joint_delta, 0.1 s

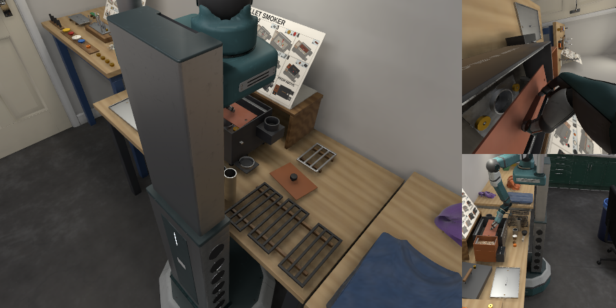R joints -51 90 117 -79 -55, 311 275 925, 64 0 -76, -3 100 -2, 43, tips 16 7 125, 15 85 125, 6 45 63. Torso joints 983. Base. Camera -377 -481 1658, 49 51 -70, 73 -69 1

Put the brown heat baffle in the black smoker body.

R501507493501500485t499532495i502469494m500500500 B500500500
